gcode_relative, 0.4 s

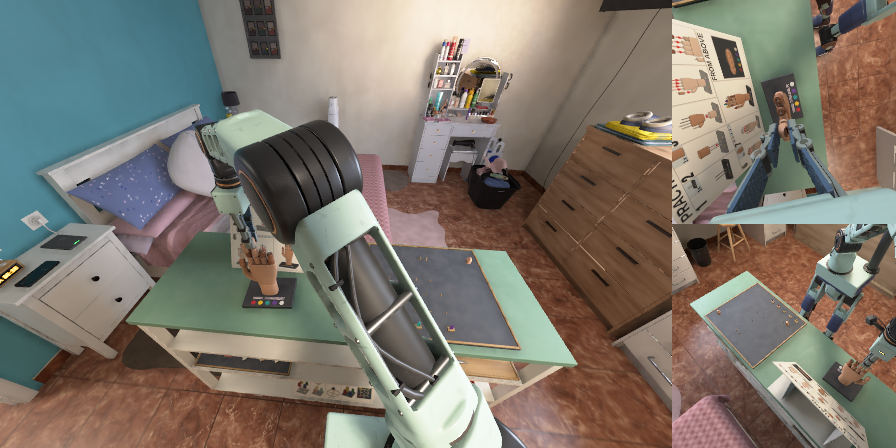R 452 420 1093, 0 0 -100, -100 -6 0, 17. Base. Camera 5 142 1544, 76 6 -65, 8 -100 0

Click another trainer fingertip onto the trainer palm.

G91 G1 X-0.5 Y0.6 Z-7.8 A0.0 B0.0 C0.0 S0.0
